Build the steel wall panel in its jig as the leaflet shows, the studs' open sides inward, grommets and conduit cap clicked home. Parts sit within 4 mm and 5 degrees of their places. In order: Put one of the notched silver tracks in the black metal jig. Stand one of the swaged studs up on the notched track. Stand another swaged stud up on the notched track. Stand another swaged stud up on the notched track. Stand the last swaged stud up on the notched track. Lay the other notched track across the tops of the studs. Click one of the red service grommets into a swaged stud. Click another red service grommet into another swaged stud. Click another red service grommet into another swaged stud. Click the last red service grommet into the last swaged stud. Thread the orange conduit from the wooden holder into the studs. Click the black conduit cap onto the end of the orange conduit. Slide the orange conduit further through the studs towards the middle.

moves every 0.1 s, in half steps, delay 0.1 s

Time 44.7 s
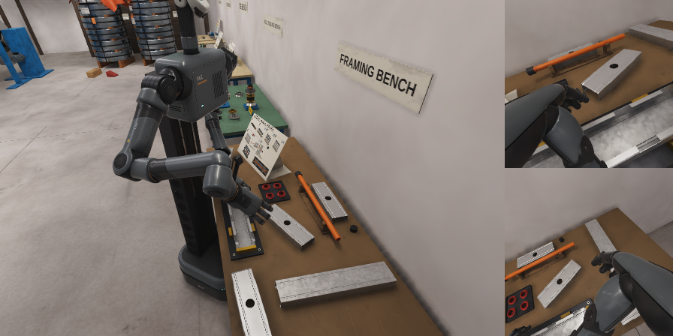C535 R494650418494567574580547464096t517472615i530619616m506619618r481619614e396617430 L472718501500593464402493483096t517518620i530389621m506388622r482388618e435636597

R535552549483472486500t500504503i500498501m500498501r500496502
R535550549483472486500t500508503i500492502m500494501
R535550549483472486500t500495497i500499501m500498501
R535550549483474486500t500500499
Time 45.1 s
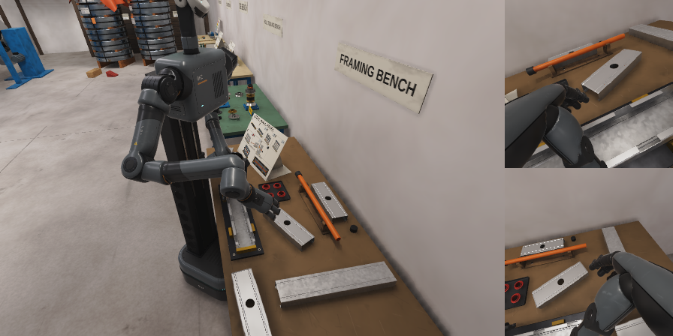C535 R501661428487577563591534477096t517482620i530611620m506613621r481612618e400622432 L472718501500593464402493483096t517518620i530389621m506388622r482388618e435636597

R535550549484474484500t500499499
R534550551485472485500
R534548551484472487500
R534548551483472486500
